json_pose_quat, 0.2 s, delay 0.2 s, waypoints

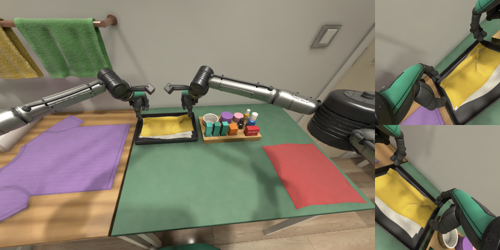R 636 -55 894, -1 0 -100, 98 18 -1, 43, tips 15 19 124, 23 77 125, 6 78 125, -10 40 65, -21 39 59. L 635 144 896, 0 1 -100, -99 16 1, 52, tips 15 -14 124, 24 -80 125, 7 -81 125, -10 -41 66, -21 -39 60. Base. Head -5 36. Camera 150 -8 1281, 71 -7 -70, -9 -100 1
{"right": {"position": [0.636, -0.055, 0.894], "rotation": [0.003, -0.640, -0.769, 0.004], "gripper": 0.043, "thumb": [0.015, 0.019, 0.124], "index": [0.023, 0.077, 0.125], "middle": [0.006, 0.078, 0.125], "ring": [-0.010, 0.040, 0.065], "little": [-0.021, 0.039, 0.059]}, "left": {"position": [0.635, 0.144, 0.896], "rotation": [0.001, -0.647, 0.762, 0.005], "gripper": 0.052, "thumb": [0.015, -0.014, 0.124], "index": [0.024, -0.080, 0.125], "middle": [0.007, -0.081, 0.125], "ring": [-0.010, -0.041, 0.066], "little": [-0.021, -0.039, 0.060]}, "base": [0.000, 0.000, 0.000], "head": [-0.087, 0.630]}

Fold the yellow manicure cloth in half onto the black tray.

{"right": {"position": [0.640, -0.055, 0.880], "rotation": [-0.001, -0.640, -0.769, 0.001], "gripper": 0.038, "thumb": [0.015, 0.022, 0.124], "index": [0.023, 0.074, 0.125], "middle": [0.006, 0.075, 0.125], "ring": [-0.010, 0.040, 0.066], "little": [-0.021, 0.040, 0.059]}, "left": {"position": [0.636, 0.144, 0.895], "rotation": [0.000, -0.643, 0.766, 0.009], "thumb": [0.015, -0.013, 0.124], "ring": [-0.010, -0.041, 0.064]}, "head": [-0.085, 0.614]}
